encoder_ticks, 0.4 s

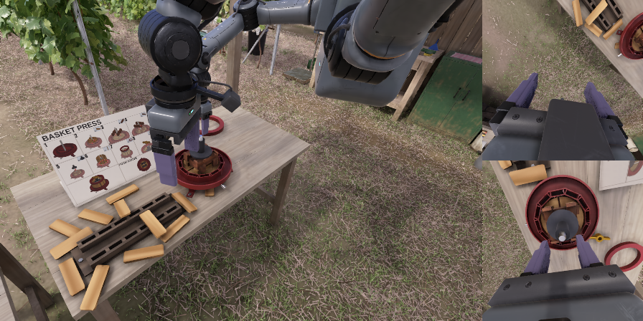R joints 82 16 -109 84 -68 -6 -82, 479 -74 1045, 0 0 -100, 87 -50 0, 52. L joints 1 123 -4 131 -65 23 135, 323 425 1305, 0 0 -100, 0 -100 0, 94. Torso joints 656. Base. Camera 155 755 1610, 13 -76 -63, -97 -23 8
2977,2230,809,3000,1272,1983,1110,52,2063,3452,2000,3541,1310,2309,3581,94,656,0,0,2048

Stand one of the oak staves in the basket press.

2977,2230,809,2998,1273,1984,1110,52,2062,3453,2002,3540,1310,2310,3580,94,656,26,39,1988
